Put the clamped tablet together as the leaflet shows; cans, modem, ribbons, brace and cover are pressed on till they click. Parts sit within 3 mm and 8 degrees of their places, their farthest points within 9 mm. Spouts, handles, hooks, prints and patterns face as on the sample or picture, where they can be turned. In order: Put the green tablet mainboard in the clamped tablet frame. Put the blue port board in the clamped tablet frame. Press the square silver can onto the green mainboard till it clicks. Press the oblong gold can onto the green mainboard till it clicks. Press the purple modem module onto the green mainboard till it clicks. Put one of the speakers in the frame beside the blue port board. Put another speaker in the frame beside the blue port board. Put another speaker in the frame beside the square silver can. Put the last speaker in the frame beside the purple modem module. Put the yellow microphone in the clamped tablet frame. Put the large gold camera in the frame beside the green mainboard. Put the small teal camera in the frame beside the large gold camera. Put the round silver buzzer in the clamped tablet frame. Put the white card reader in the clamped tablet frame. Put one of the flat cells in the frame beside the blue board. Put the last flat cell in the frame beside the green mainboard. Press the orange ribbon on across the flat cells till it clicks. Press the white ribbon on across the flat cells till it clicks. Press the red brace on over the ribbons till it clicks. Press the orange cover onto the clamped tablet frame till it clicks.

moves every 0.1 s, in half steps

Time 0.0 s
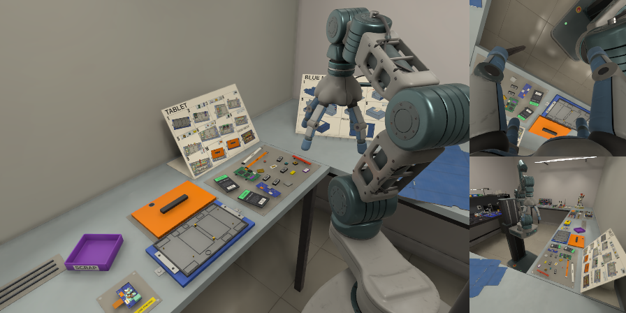C531 R561585415500600500416500445160t500407658i593500658m500593658r407500658e573545349

hold
B500500497
B500500490
B500500479
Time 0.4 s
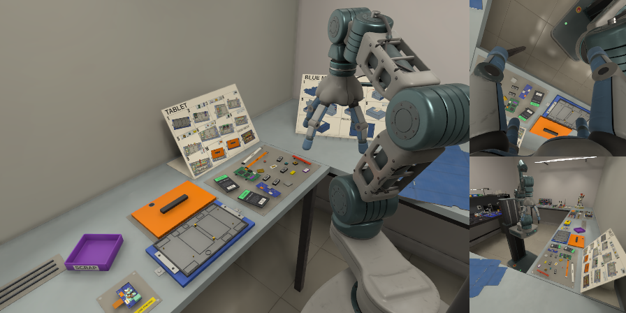C531 R562585416500600500415500447160t500407658i593500658m500593658r407500658e574545349

B500500467
R502500500 B500500457
B500500449
B500500442
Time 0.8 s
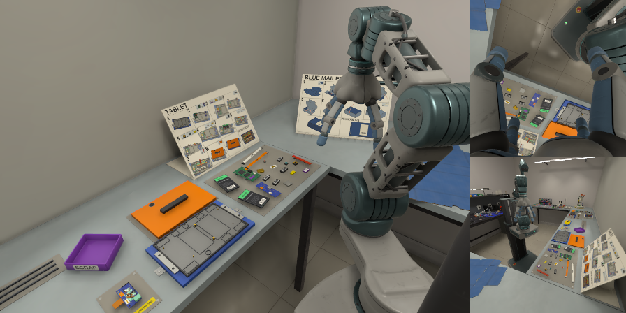C531 R575585418500600500409500459160t500407658i593500658m500593658r407500658e577545350

B500500436
R502500500 B500500430
B500500425
B500500422
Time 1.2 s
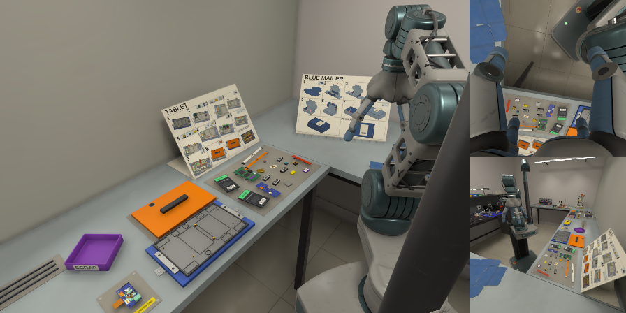C531 R597585417500600500402500479160t500407658i593500658m500593658r407500658e583545351

B500500420
B500500420
B500500421
B500500423
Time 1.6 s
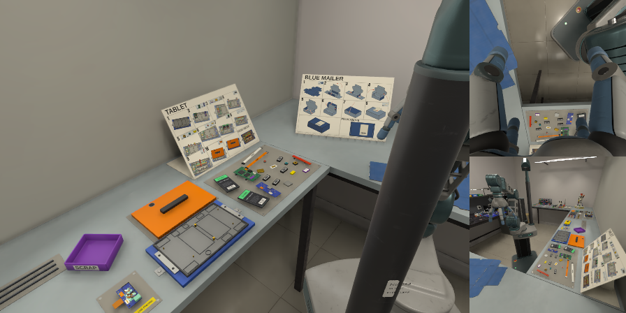C531 R619585412500600500400500503160t500407658i593500658m500593658r407500658e590545350

B500500427
B500500433
B500500440
B500500447
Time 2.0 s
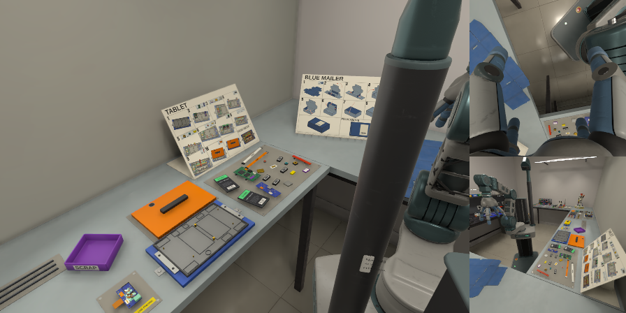C531 R636585403500600500403500523160t500407658i593500658m500593658r407500658e596545349

B500500456
B500500465
R498500502 B500500475
B500500485
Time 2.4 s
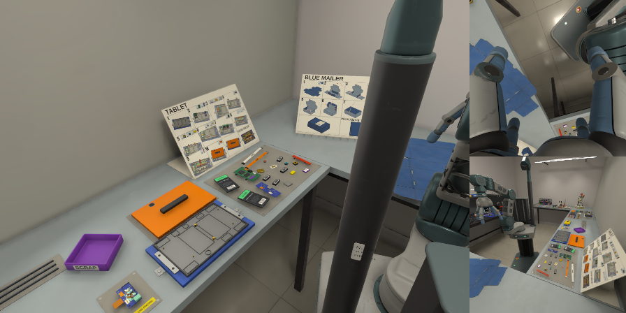C531 R644585398500600500405500532160t500407658i593500658m500593658r407500658e599545347

B500500496
B502500506
B504500517
R500500502 B506500527
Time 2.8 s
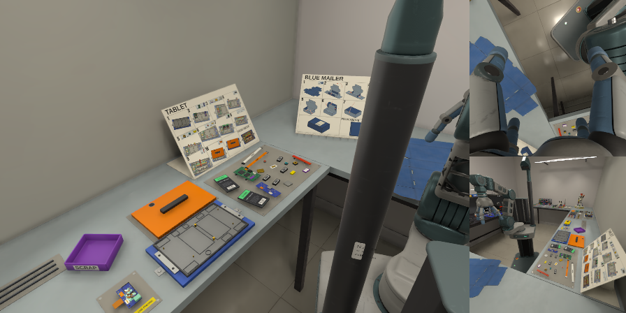C531 R642585400500600500405500530160t500407658i593500658m500593658r407500658e599545348

R498500502 B509500536
B511500544
B513501552
B515501559
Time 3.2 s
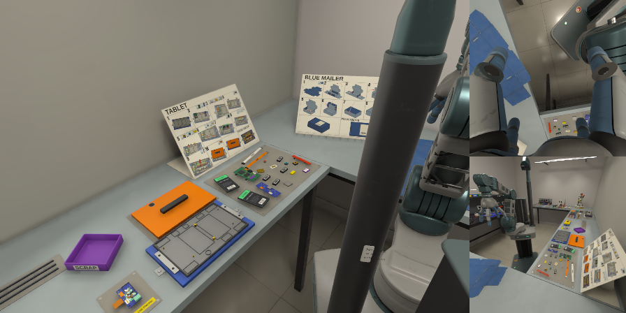C531 R633585411500600500402500519160t500407658i593500658m500593658r407500658e597545354

B517501564
R500500502 B518501569
B519501574
B520502578
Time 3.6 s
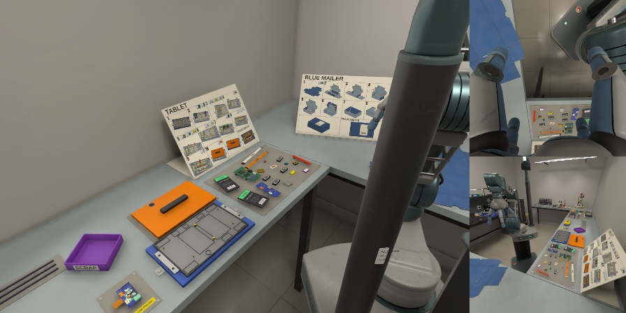C531 R613585429500600500400500495160t500407658i593500658m500593658r407500658e591545364

B520502580
R498500500 B520502581
B520502579
B520502578
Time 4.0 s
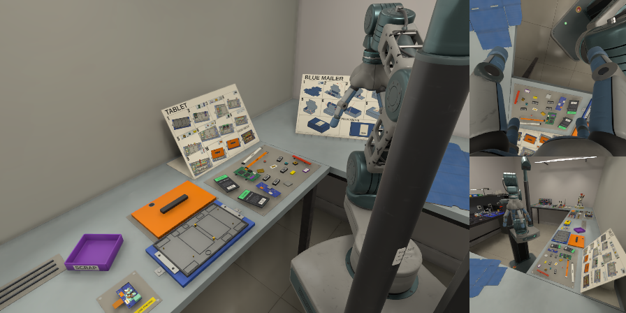C531 R587585441500600500404500471160t500407658i593500658m500593658r407500658e583545373

B520502575
B519502572
B517501567
B516501560
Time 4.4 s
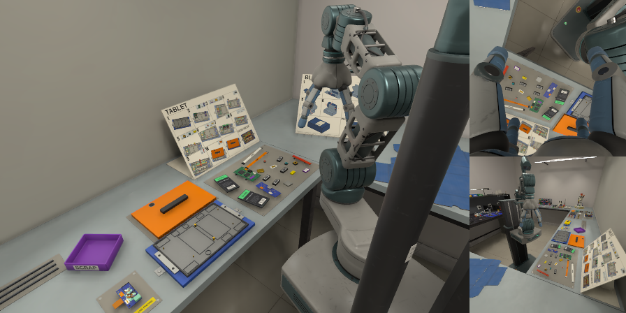C531 R564585447500600500413500451160t500407658i593500658m500593658r407500658e573545379

B514501554
B512501548
R502500500 B510501540
B508501531
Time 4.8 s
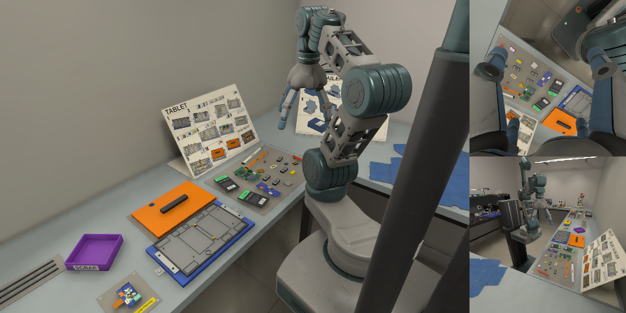C531 R549585448500600500420500440160t500407658i593500658m500593658r407500658e566545382

B505501521
B503501511
R502498498
R502500500
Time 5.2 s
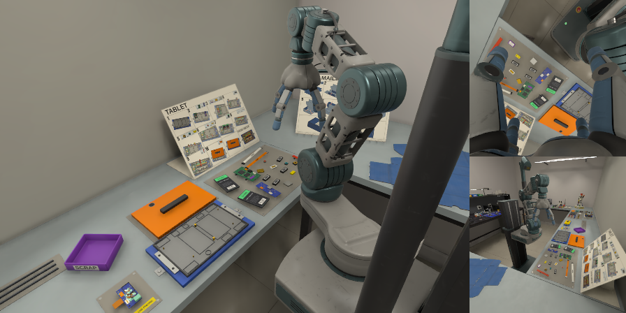C531 R545585448500600500422500437160t500407658i593500658m500593658r407500658e564545383

hold
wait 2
Ri502500499r498500499 B500500500
Ri509500496r491500496
Ri515500492r485500492
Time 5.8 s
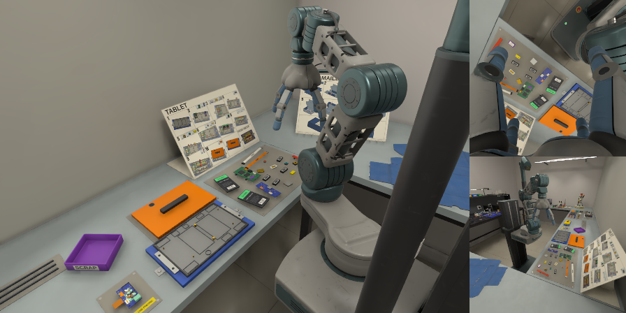C531 R545585448500600500422500437160t500407658i594500657m500593658r406500657e565545383

Ri521500488r479500488
Ri517500489r483500489
Ri514500490r486500490
Ri510500491r490500491
